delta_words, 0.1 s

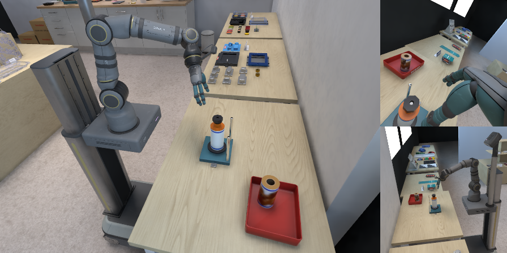R 30 423 706, 33 94 -8, -25 0 -97, 80, tips 13 -7 104, 18 86 105, 4 86 106. Base. Camera 708, -4 63 78, 100 6 0

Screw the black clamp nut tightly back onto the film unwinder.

done
